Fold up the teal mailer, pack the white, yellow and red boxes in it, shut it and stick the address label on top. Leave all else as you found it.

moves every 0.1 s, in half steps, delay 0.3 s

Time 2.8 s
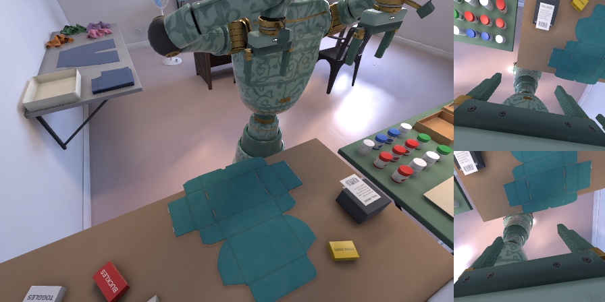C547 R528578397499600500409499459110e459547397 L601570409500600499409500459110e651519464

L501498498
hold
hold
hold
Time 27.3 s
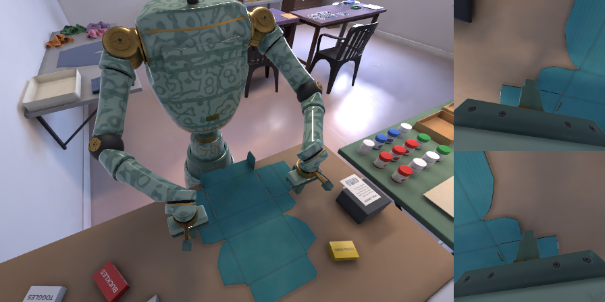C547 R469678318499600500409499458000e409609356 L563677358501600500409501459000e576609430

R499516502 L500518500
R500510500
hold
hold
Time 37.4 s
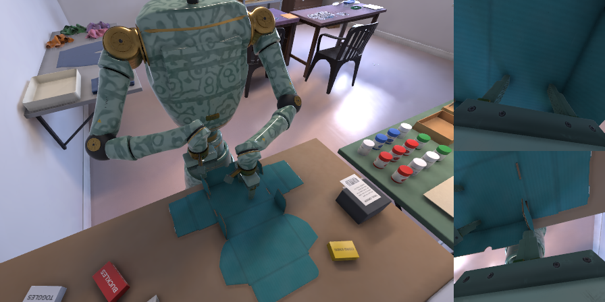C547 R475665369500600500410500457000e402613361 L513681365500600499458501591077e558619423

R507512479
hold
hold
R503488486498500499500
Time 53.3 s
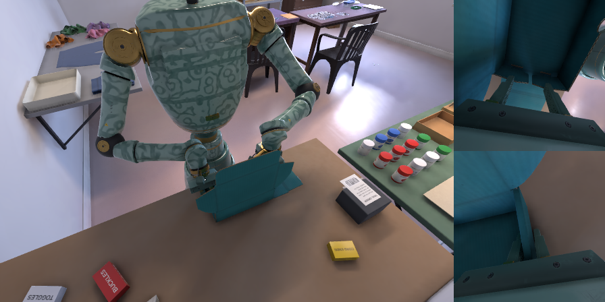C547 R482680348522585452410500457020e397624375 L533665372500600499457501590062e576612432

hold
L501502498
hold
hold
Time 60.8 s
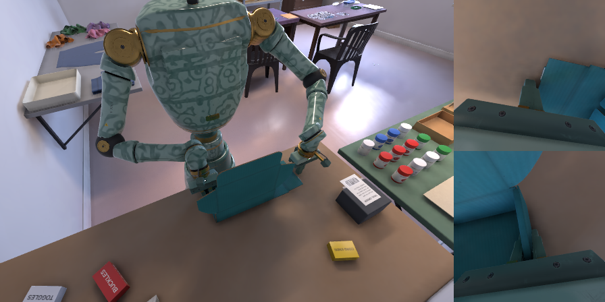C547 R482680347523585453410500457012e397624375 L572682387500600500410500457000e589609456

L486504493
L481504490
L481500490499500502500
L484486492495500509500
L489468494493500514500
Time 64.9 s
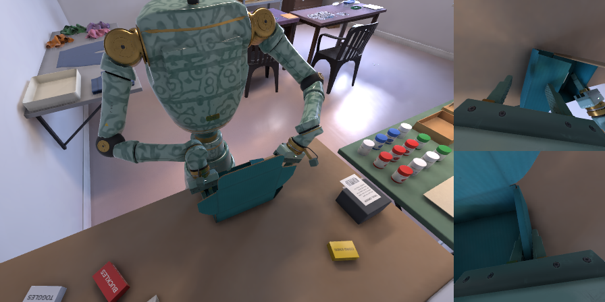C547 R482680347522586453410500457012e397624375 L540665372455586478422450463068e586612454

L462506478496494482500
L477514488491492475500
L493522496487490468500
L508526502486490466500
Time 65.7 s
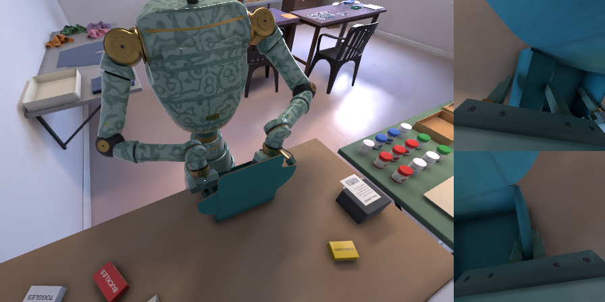C547 R482680347523586453410500457012e397624375 L530670366485594468413472458068e577618445

L515518506485498465500
L511514506487498473500
L508508502488498480500
L504504502492500489500
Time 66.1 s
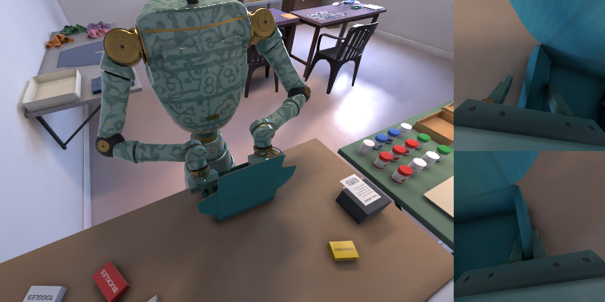C547 R482680347523586453410500457012e397624375 L533674368511590458410492457068e573622447

hold
hold
L503502499503500499460
L501502498503500499460
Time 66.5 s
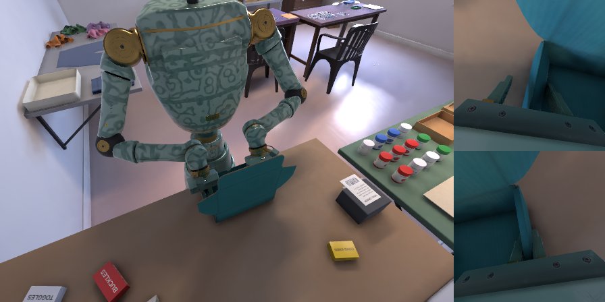C547 R482680347523586453410500457012e397624375 L534676369523584451410499457068e571625449

L505500498501500498460
hold
L507500499498500499495
hold
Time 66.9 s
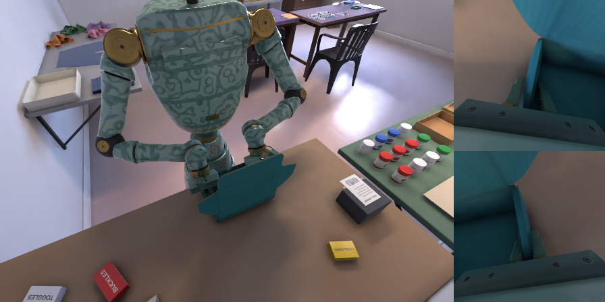C547 R482680347523586454410500457012e397624375 L533676369522585452410499457017e570625449

hold
L507506499
L507514499
L507518499499498497496
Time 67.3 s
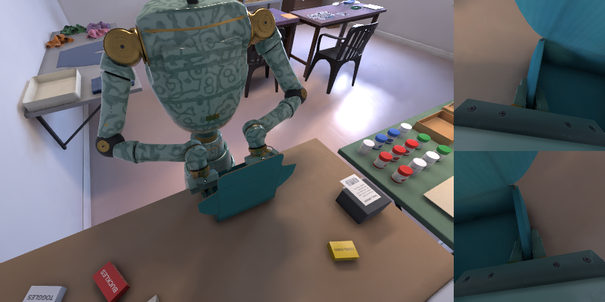C547 R482680347523586454410500457012e397624375 L533676369522585452410499457011e571625449

L507520499
hold
R501502498500500500500 L501502498500500500500
hold
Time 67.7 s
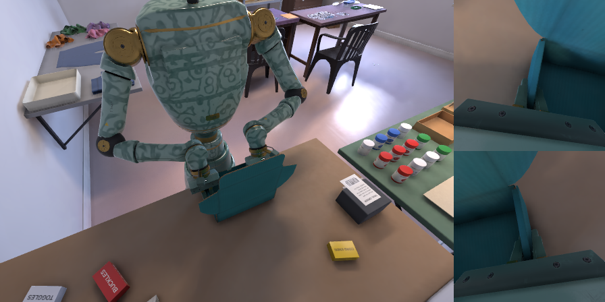C547 R482680347523586453410500457012e397624375 L534677369521585452409499458009e571624449

hold
R499502497 L500502500500500500504
hold
L500502500500498500497
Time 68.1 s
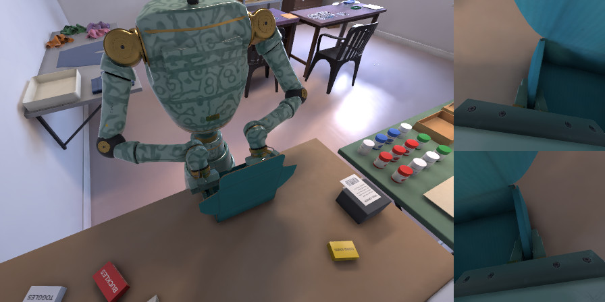C547 R483680347522586454410500457012e398624375 L534677369521585452409498458008e571625450

R496508498496500498500 L500502500501496498500
R495514497495500497500 L500502500500496496500
R493516496 L500508500
L500514500
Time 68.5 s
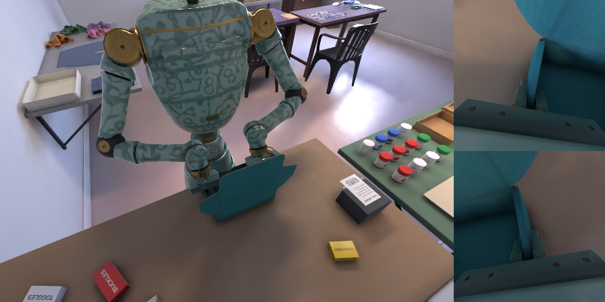C547 R483680347522586454410500457012e398624375 L534677369521585452409498458010e571625450

L500516500501498498500
R495516497
hold
hold
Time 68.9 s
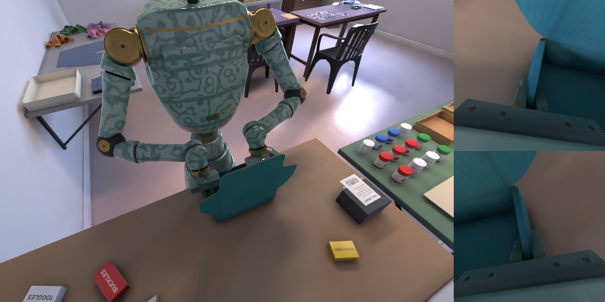C547 R483680347522586453410500457012e398624375 L534678369522585452410499457010e570625449

L500510500499498497495
L501508498
hold
hold
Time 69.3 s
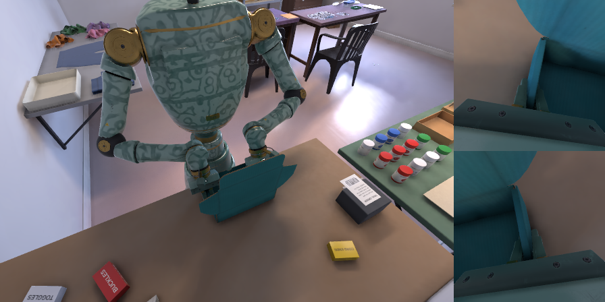C547 R483680347522586454410500457012e398624375 L534678369522585453410499457010e570625449

L501512498
L501516498500498496504
L501520498
L501524498
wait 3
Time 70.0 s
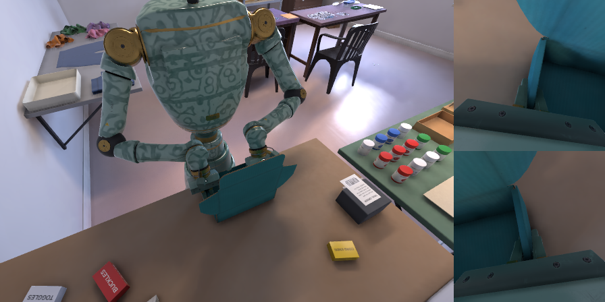C547 R483680347522586454410500457012e398624375 L534678369521585452410499457008e570625449

L501524498500498496510
L501524498500498496503
hold
hold
hold
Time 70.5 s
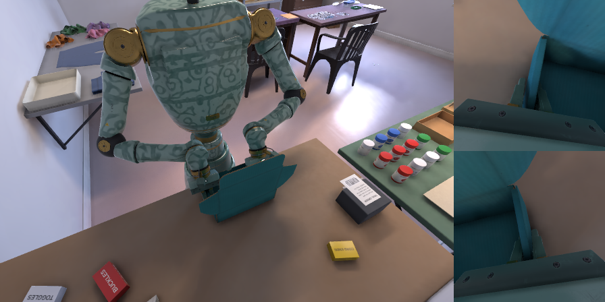C547 R483680347522586454410500457012e398624375 L534678369521586453410499457019e570625449

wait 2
L503520499498496495495
hold
L503522499
L501524498498498495497
hold
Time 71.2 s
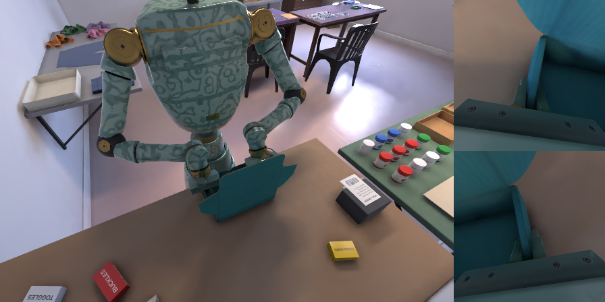C547 R482680347522586454410500457012e398624375 L533678369521586453410499457010e570625449

L501526498498498495497
L501526498498498495497
L501526498498498495497
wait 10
L501526498497496496505
hold
L504522497497498494500
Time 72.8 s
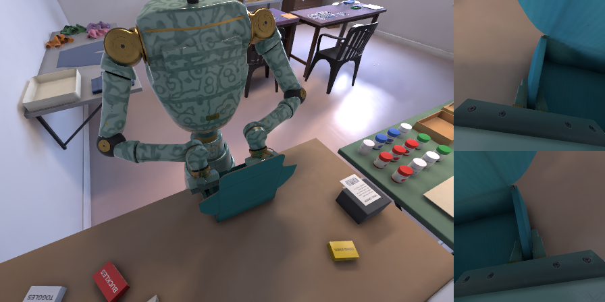C547 R482680347522586454410500457012e398624375 L534679369521586453409499457009e570625449

L502522496
hold
L502522496496498495497
hold
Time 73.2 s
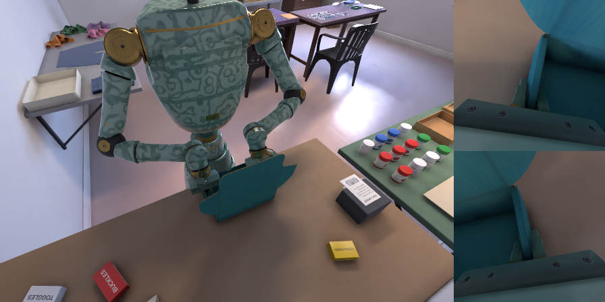C547 R482680347522586454410500457012e398624375 L534679369521586454410499457014e570625449

L502522496
hold
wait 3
R493518496494498499518 L504522497495498493519
R491522495492498503500 L505520498497498489500
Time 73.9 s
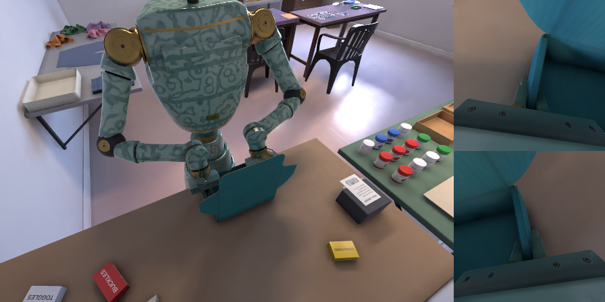C547 R482680347522586454410500457012e398624375 L534679369521586454410499457011e570625449

R486522493488500514500 L511520501502498479500
R481522490483500523500 L514518503507500470500e474510484
R484522492484498517500 L512518502504500475500
R491520495 L505518498499498488500
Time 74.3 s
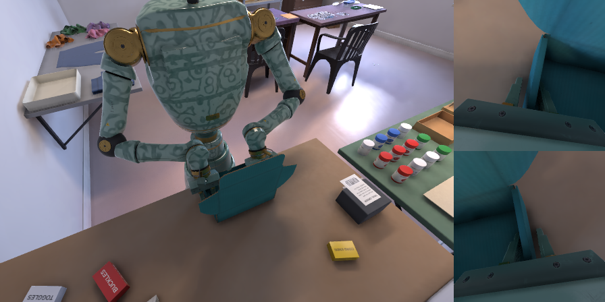C547 R482680347519586452410497457030e398625375 L534679369524586455410503457030e569626449

R496508498496498491500 L499508497495496502500
R503494499503500481500 L494494494490496511500
R504470500511500483500 L493470492497498519500
R508446502522500489500e487476473 L492446494508498523500
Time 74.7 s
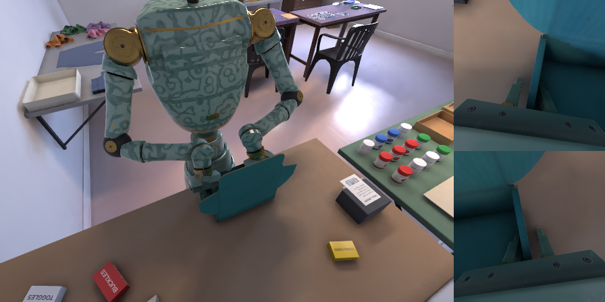C547 R481680346511585449411486457030e402626376 L535679370532585459410513458029e567626447

R507428504530500500500 L496430495520498522500e513478471
R504422502533498511500 L499422497529498518500e508474455
R502418501535498516500 L499418497534500518500e505470444
R497422501531500514500 L500424500532502517500
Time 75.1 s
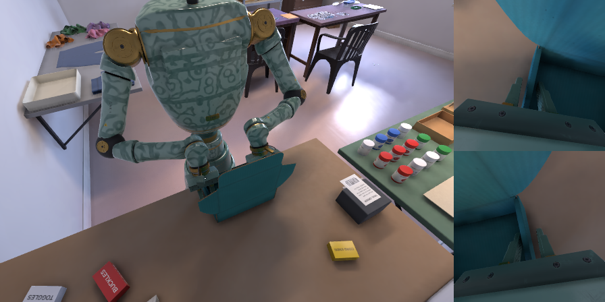C547 R481673347518590460410499457030e398624373 L534671369519590462410501456030e569625447

R485436494 L519448510522508509500
R466448487504500502500 L542470522510516503500
R446444478494500499500 L566480537504524500500
R431434473488500496500e432464491 L582480546507532499500e552478559
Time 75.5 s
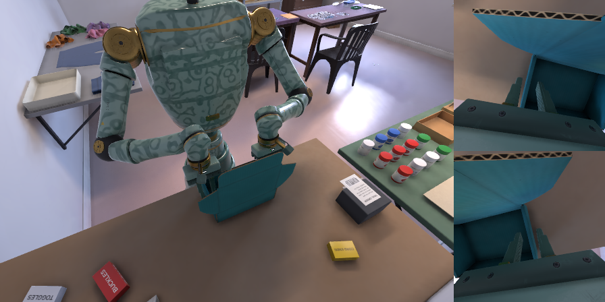C547 R481656346510598481410501457030e404617364 L534655369508598483410500457030e572619437

R425426467487500495500e423460496 L590478548507534499500
R425426467487500495500 L592478549505534498500
R425426467487500495500 L591478550505534498500
R425426467487502495500 L591478550507534499500
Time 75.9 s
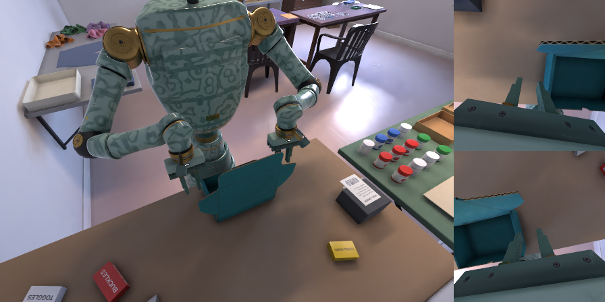C547 R469643341512596476410500457030e394610361 L550650377505599486403501476030e581613444

R426428468488502496500 L591478550507534499500
R425428467488500496500 L592478549507534499500e527462564
R425426467487500495500 L589478549505534498500e519466558
R428428469487502495500 L588478548505534498500
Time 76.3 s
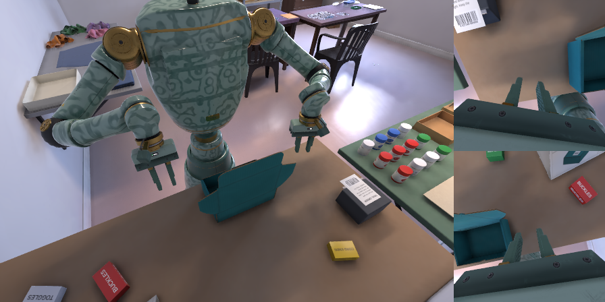C547 R453628334515593467409500458030e377599362 L570646387503599488400503501030e592606459

R441442475489500494500 L573482541505528498500
R457456479493500496500e459456530 L557488530504520500500
R477476488 L530494516503510499500
hold
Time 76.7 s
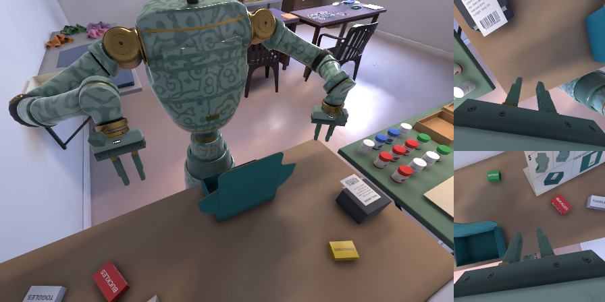C547 R437612327519589459409500459030e361584368 L589641397501600491403503526030e597597472

R498500499
hold
hold
hold
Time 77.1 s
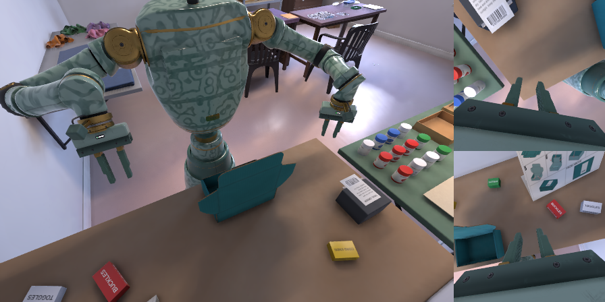C547 R433608325520588457409501459030e356578373 L595640400501600492405503532030e598594476

L501500503
hold
hold
hold
B501500497
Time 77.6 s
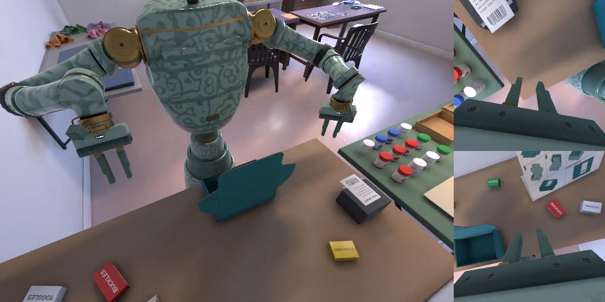C547 R433608325520588457409500459030e356578373 L595640400501600493405503532030e598594476

B503501489
B505503476
B508504463
B511505452
B513506442
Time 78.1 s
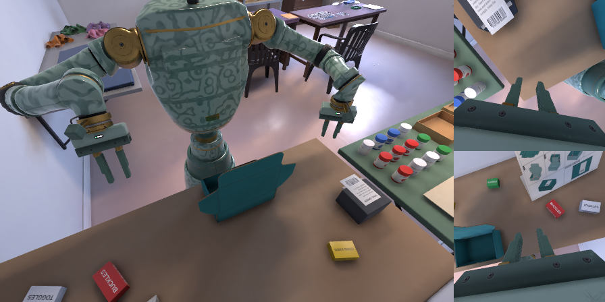C547 R431608325519588456408500460030e355578374 L594640398501600492406503534030e599594474

B515507434
B516508428
B517508425
B518508424
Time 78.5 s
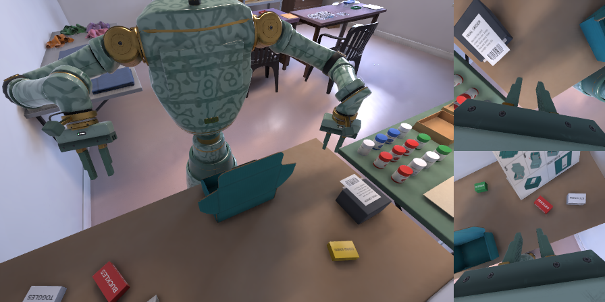C547 R417608328513588454404500473030e348578386 L589640378500600492411503546030e604594453

B517507424
B516507428
B515507434
B514506441
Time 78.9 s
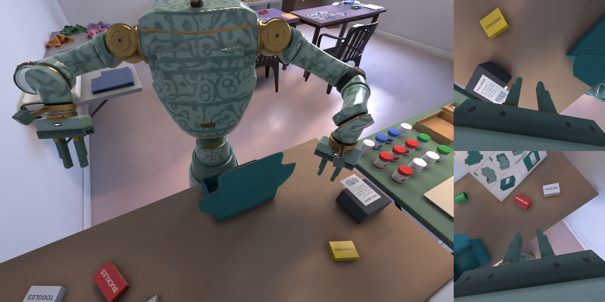C547 R396608336503588453400500495030e342578409 L574640347498600493424503564030e606594417

B511505451
B508504463
B506503476
B503501488
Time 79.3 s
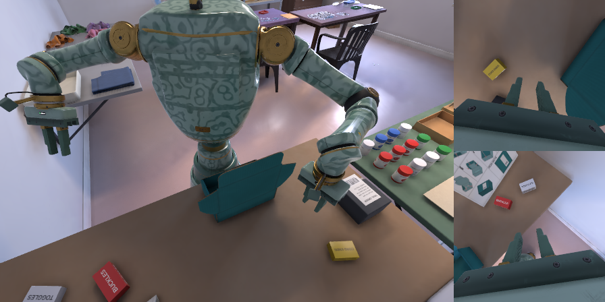C547 R379608348493588453401500515030e340578430 L556640323497600493438503578030e600594385

hold
hold
hold
hold
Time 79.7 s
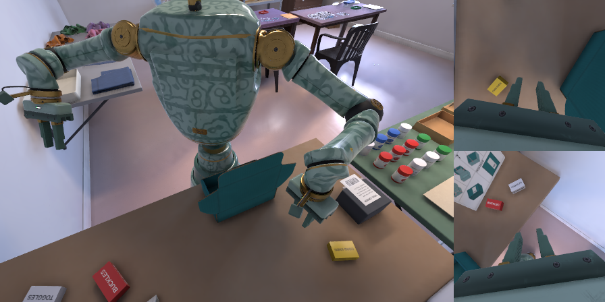C547 R372608353489588454403500523030e340578438 L547640314496600494444503583030e596594373

L522510496501508498540
L549522492503518499540
L575532487503526499540
L593540483504532497511
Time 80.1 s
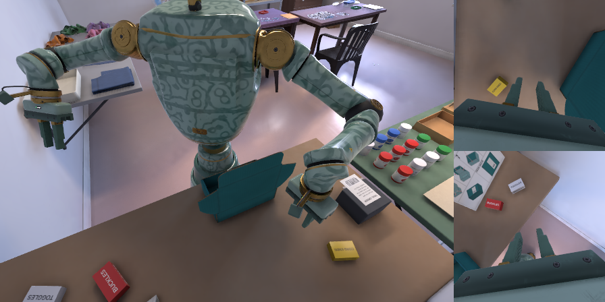C547 R372608353489588454403500523030e340578438 L547640314496600493444503583030e596594373

L600544482505534496500
L601546481503534495500e500514513
L601546481502534496500e495520509
L597544483504534497500e490520502
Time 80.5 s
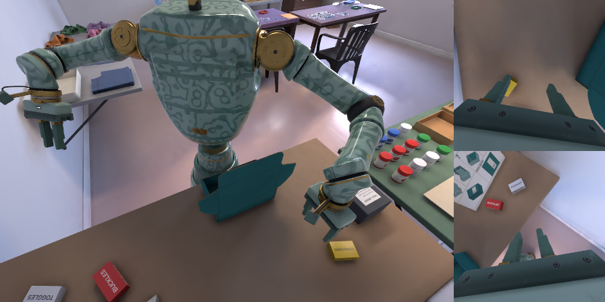C547 R372608353489588454403500523030e340578438 L561647312497600496460502592074e599593377

L584536486502528496500
L563526488502520496500
L532514494499512497500
L510504498499504497500
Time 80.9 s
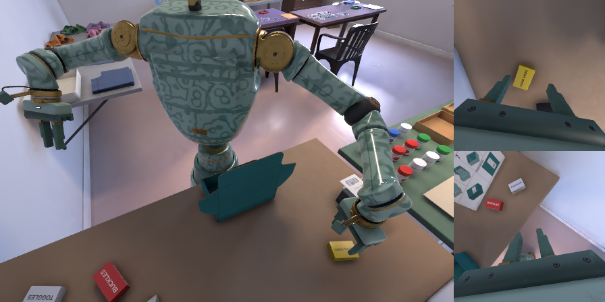C547 R372608353489588454403500523030e340578438 L583657307498600500485500599074e598596379

hold
hold
hold
hold
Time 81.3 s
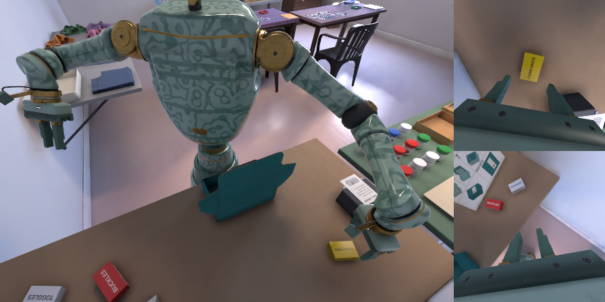C547 R372608353489588454403500523030e340578438 L591661306500600500495500600074e597598378

L498498499
L496498498
hold
hold
hold
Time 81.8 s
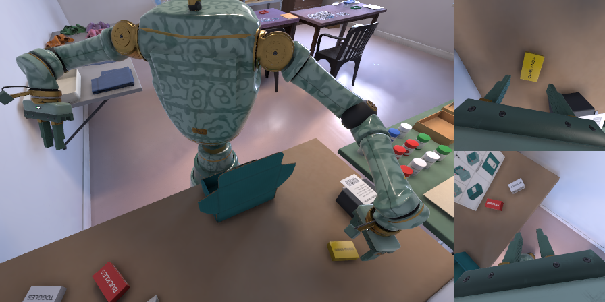C547 R372608353489588454403500523030e340578438 L591661305500600500495500600074e597598378

L502512501
L502528501
L501544503
L501554503
L503558504500502500500
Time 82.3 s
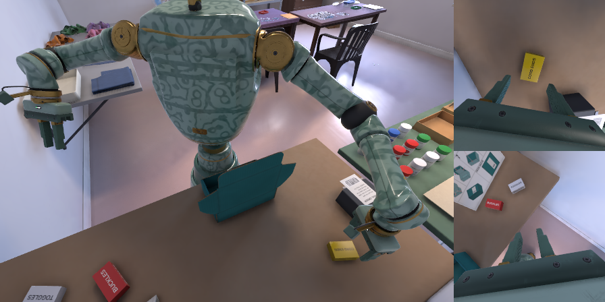C547 R372608353489588454403500523030e340578438 L591662305500600500494500600074e596598377

L503556504
L501548503
L500536500
L500518500
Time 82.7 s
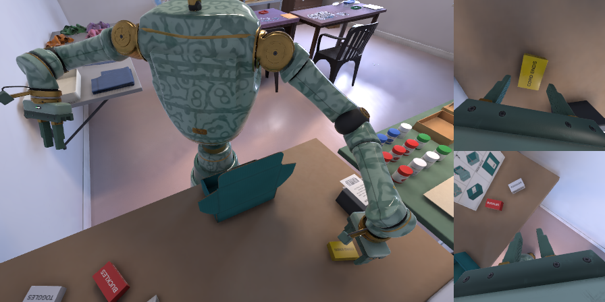C547 R372608353489588454403500523030e340578438 L591673306500600500495500600074e593604377

hold
hold
hold
L500500500500500500460
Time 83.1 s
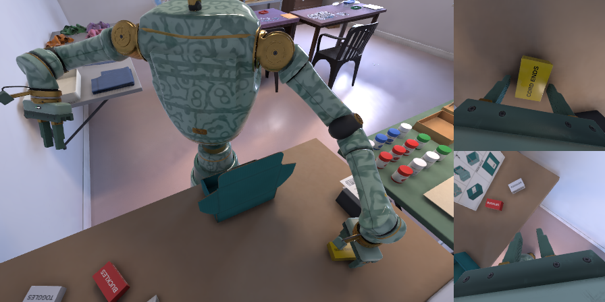C547 R372608353489588454403500523030e340578438 L591681306500600500496500600074e590607376

L500500500500500500460
L500498500500500500460
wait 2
L500500500500500500470
hold
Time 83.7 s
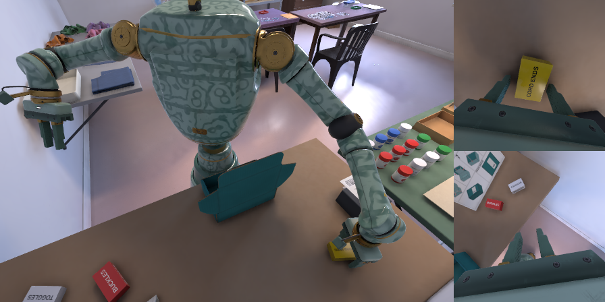C547 R372608353489588454403500523030e340578438 L591681306500600500496500600074e590607376

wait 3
L499496502
L495474502500498500500
L489448503500496500500
L469426506500492500500
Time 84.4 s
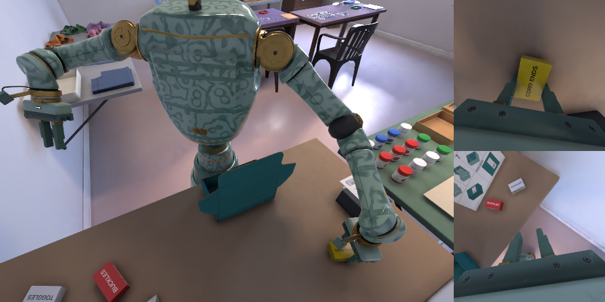C547 R372608353489588454403500523030e340578438 L591681306500600500495500600048e590607376

L450416510500486500500
L432418514500482500500
L419426516502478501500
L411432519502476501500
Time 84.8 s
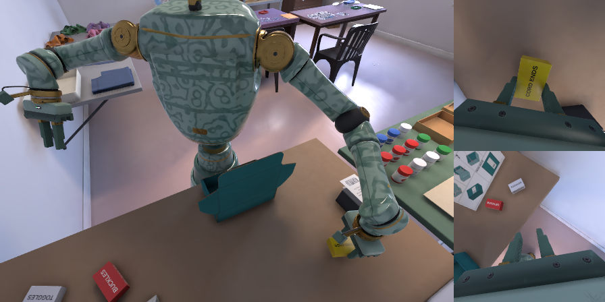C547 R372608353489588454403500523030e340578438 L587669307501600499491501600048e594603378

L409436518502476501500
L409438518501476503500e493490478
L412438517499476502500
L427450514500480500500
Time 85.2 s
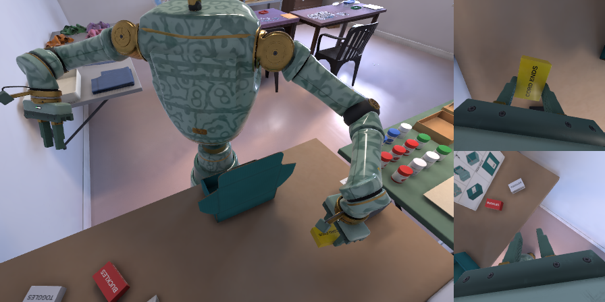C547 R372608353489588454403500523030e340578438 L569653310501600500475501597048e598596378

L444462511500484500500
L468478506
hold
hold
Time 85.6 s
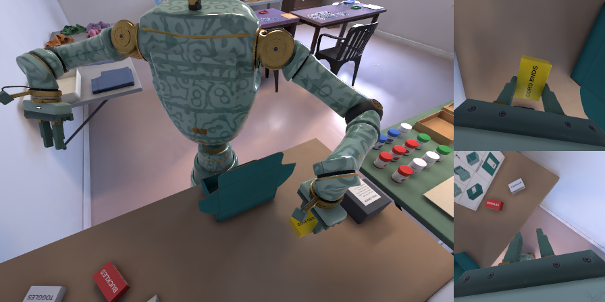C547 R372608353489588454403500523030e340578438 L553641314501600500460501592048e596594373

hold
hold
B499499506
B496497517
B492495530
